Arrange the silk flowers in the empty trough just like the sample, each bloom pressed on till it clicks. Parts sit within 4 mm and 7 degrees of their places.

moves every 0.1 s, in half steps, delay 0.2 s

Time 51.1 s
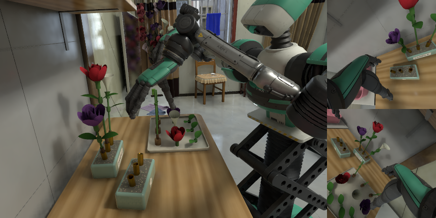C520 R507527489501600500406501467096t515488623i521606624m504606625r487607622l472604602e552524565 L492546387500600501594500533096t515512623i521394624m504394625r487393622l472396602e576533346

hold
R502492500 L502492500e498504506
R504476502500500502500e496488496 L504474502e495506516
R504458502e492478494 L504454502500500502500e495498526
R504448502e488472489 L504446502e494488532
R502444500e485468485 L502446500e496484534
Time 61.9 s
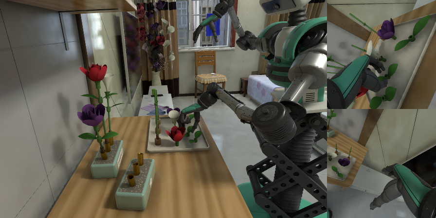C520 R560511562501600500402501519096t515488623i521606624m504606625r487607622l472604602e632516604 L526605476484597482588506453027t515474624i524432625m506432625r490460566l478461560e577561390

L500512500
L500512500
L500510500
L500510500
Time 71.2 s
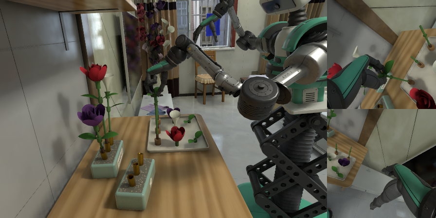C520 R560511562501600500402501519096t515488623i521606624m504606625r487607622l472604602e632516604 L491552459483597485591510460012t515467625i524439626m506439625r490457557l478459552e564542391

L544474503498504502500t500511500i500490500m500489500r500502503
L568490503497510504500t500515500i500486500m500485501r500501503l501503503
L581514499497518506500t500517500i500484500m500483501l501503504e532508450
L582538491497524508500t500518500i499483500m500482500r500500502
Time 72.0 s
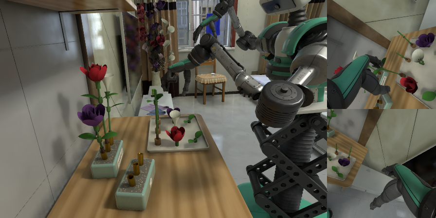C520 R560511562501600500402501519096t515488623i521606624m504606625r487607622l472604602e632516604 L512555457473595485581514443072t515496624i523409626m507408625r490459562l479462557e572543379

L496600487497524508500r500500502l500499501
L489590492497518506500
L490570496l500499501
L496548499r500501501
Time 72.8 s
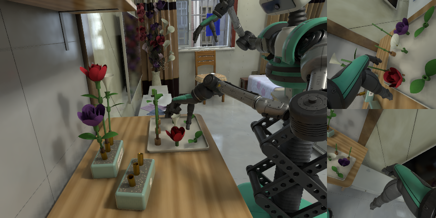C520 R560511562501600500402501519096t515488623i521606624m504606625r487607622l472604602e632516604 L513585454464593489565517426096t515511623i524395624m507395625r490460566l478461559e588547367

hold
hold
L498498502
hold
L500498500
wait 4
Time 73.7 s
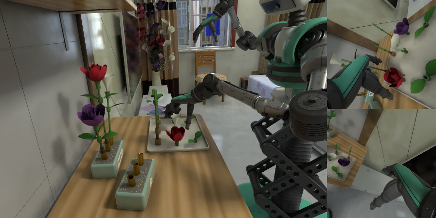C520 R560511562501600500402501519096t515488623i521606624m504606625r487607622l472604602e632516604 L513584454464593489565517426096t515511623i524395624m507395625r490460566l478461559e588547368

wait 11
L504516501500498500500
L506532501
L504542501
L502542500
L500544500
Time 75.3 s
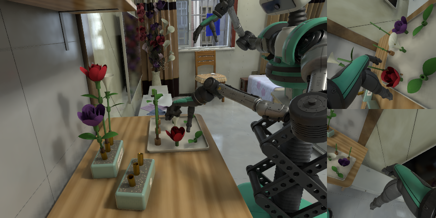C520 R560511562501600500402501519096t515488623i521606624m504606625r487607622l472604602e632516604 L514589455464593489566517427096t515511623i524395624m507394625r490460566l478461559e589548368

L500542500
L500536500
L500530500
L500518500
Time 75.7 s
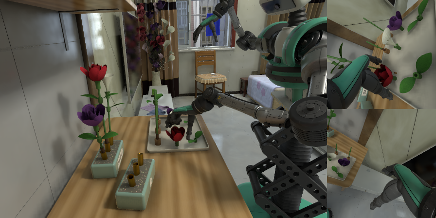C520 R560511562501600500402501519096t515488623i521606624m504606625r487607622l472604602e632516604 L514598455464593489566517427096t515511623i524395624m507394625r490460566l478461559e590552369

hold
hold
hold
hold
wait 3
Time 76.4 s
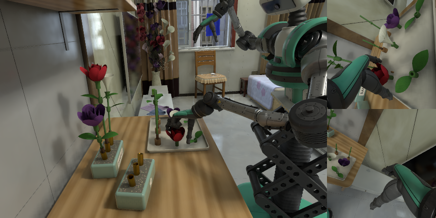C520 R560511562501600500402501519096t515488623i521606624m504606625r487607622l472604602e632516604 L514601455464593489566517427096t515511623i524395624m507394625r490460566l478461559e591553369

Lt500494501i500506501m500503500
Lt500492501i500508501m500505500
Lt500493501m500505500
Lt500495500i500505500m500505500
Lt500496500i500504500m500505500
Lt500496500i500504500m500505500
Lt500495500i500504500m500505500
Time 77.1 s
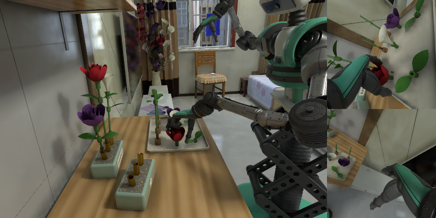C520 R560511562501600500402501519096t515488623i521606624m504606625r487607622l472604602e632516604 L514601455464593489566517427084t515502624i523405626m507401625r490460566l478461559e591553369

Lt500495500i500504500m500505500
Lt500495500i500504500m500505500
Lt500496500i500504500m500505500
Lt500496500i500504500m500505500
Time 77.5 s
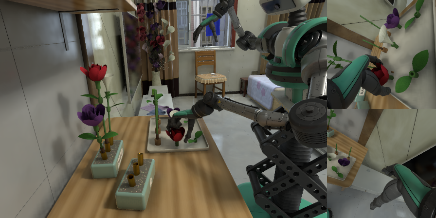C520 R560511562501600500402501519096t515488623i521606624m504606625r487607622l472604602e632516604 L514601455464593489566517427071t515496624i523410626m506408625r490460566l478461559e591553369

Lt500496500i500504500m500505500
Lt500496500i500504500m500505500
Lt500496500i500504500m500505500
Lt500496500i500505500m500505500
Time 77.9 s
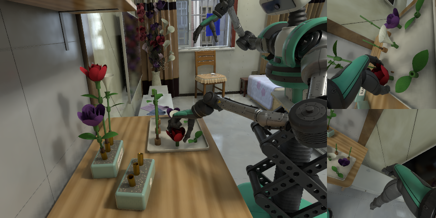C520 R560511562501600500402501519096t515488623i521606624m504606625r487607622l472604602e632516604 L514601455464593489566517427063t515492624i523415626m506413625r490460566l478461559e591553369

Lt500496500i500505500m500505500
Lt500501500i500505500m500501500
Li500505500m500499500
Li500505500
